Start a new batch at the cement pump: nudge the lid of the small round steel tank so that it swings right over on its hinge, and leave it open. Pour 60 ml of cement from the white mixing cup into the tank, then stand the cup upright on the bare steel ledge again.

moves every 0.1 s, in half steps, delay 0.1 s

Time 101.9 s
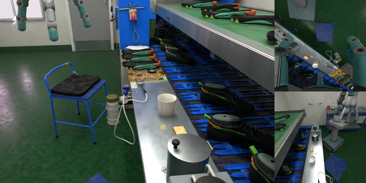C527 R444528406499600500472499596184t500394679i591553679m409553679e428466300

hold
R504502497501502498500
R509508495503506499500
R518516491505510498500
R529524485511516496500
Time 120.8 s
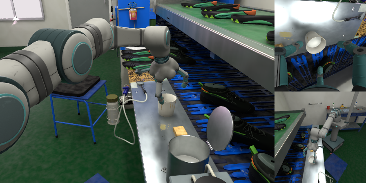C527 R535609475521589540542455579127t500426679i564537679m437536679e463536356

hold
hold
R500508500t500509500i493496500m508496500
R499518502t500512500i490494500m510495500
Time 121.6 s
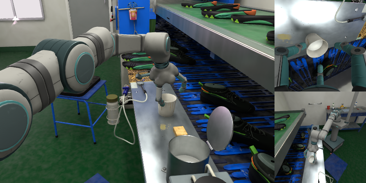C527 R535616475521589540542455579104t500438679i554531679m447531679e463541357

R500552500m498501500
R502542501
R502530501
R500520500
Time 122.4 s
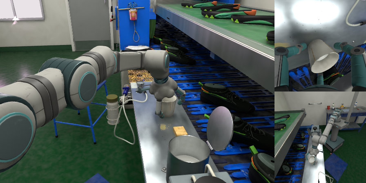C527 R535630475521589540542455579103t500439678i553531679m446531679e463550358

Rt500505500i495497499m504497500
hold
Rt500505500i496497500m504498500
Rt500505500i496498500m504498500
Ri496498500m504498500
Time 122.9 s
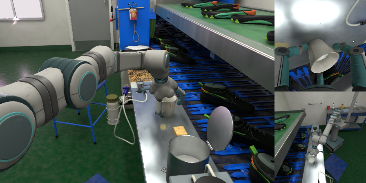C527 R535630475521589540542455579094t500443679i549528678m450529679e463550358

Rt500504500i496498500m504498500
Rt500504500i496498500m504498500
Rt500504500i496498500m504497500
Rt500504500i501500500m504497500
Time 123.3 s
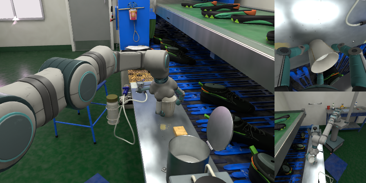C527 R535630475521589540542455579084t500449679i545526679m454526679e463550358

Rt500502499i497498499m504498499
Rt500508498i489493497m511494497
Rt500513496i481489494m518490494
R500498500t500515496i479489494m519489494
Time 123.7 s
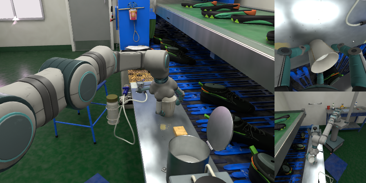C527 R535630475521589540542455579081t500451678i544525678m456525679e463550358

R500492500
R500484500i481490494
R501470503
R501458503
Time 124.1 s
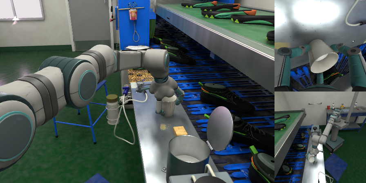C527 R535629475521589540542455579078t500451678i542524678m457524678e463549358

R500452500
R499456497
R498468499
R500478500
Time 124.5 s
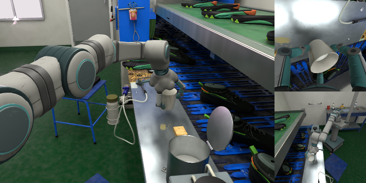C527 R535620475521589540542455579078t500451678i542524678m457524678e463542357

hold
hold
hold
hold
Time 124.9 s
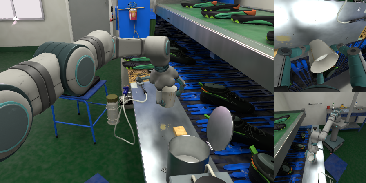C527 R535618475521589540542455579078t500451678i542524678m457524678e463541357

R500490496
R500482487
R497466474500504500500
R494458462500506500500
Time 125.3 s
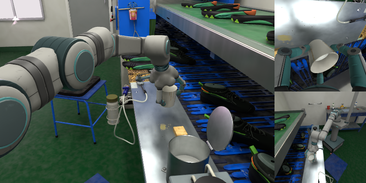C527 R535616474521589540542455579078t500451678i542524678m457524678e463537356

R493448450500508500500
R494446439496510503500
R493442432496510503500
R492442420496512503500
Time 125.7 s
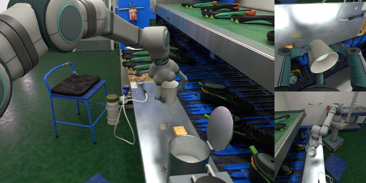C527 R533606463523589538547455576078t500451678i542524678m457524678e461515349

R492446412496512503500
R492450407494512504500i482490494m519491494
R491460404494514504500
R490468402494514504500
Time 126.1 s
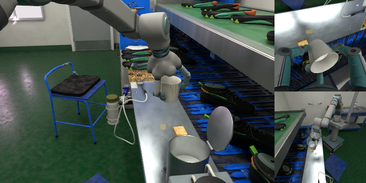C527 R532594444525590535554457573078t500451678i542524678m457524678e457494337

R489476399493514505500
R490484397493516505500
R490490397493514505500
R490492397493514505500
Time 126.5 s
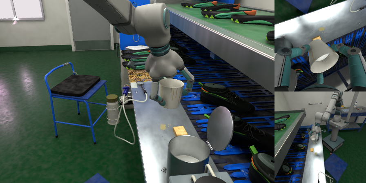C527 R529589422526592529563461567078t500451678i542524678m457524678e452481323

R490492397492514507500
R491496395491514509500
R490496397488512512500
R492498398487512514500
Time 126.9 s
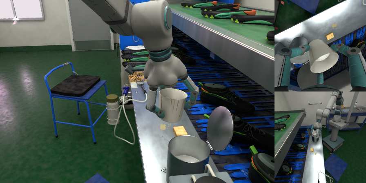C527 R527588399523595522571468562078t500451678i542524678m457524678e448473310

R490500402484510519500
R489504408480508524500
R493508423478506527500
R496514440477504529500
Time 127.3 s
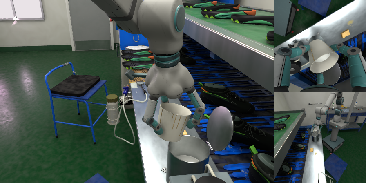C527 R524589377512599510579484559078t500451678i542524678m457524678e448470302

R498518459478502527500
R500522473481502526500
R501522485482502524500
R502522492483502521500
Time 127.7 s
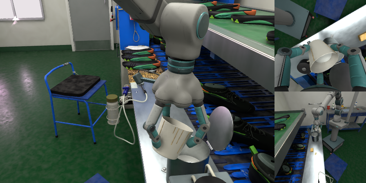C527 R522593366492600495581509558078t500451678i542524678m457524678e455474307

R502516496488500516500
R501512498492500512500
R500506500497500507500
R500502500
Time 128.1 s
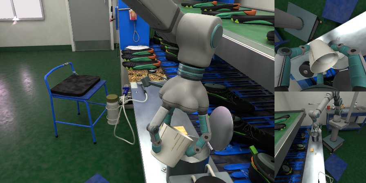C527 R522596364479597486579525556078t500452678i542524678m457524678e462480314

hold
Rt500516496i480489494m520489494
hold
hold
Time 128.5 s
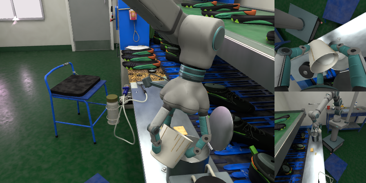C527 R522597364478596485579527556078t500452678i542524678m457524678e463480315

hold
hold
hold
hold
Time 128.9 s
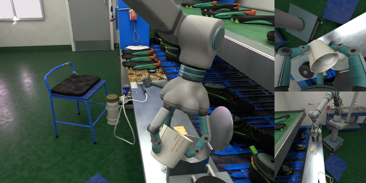C527 R522597364478596485579527556078t500452678i543524678m457524678e463480315

hold
hold
R500498500497500501500
hold
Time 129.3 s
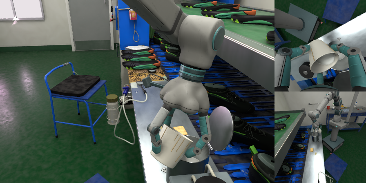C527 R522597364478596485579526556078t500452678i543524678m457524678e463480315

R500500500496500503500
R502498501496500505500
R502500501495500506500
R502500501494500508500
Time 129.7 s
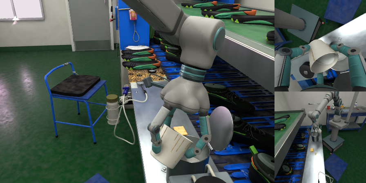C527 R522597364476595482578530555078t500452678i543524678m457524678e464482316

R501500503494500508500
R501498503496500509500
R502498501496500509500
R502498501494500508500
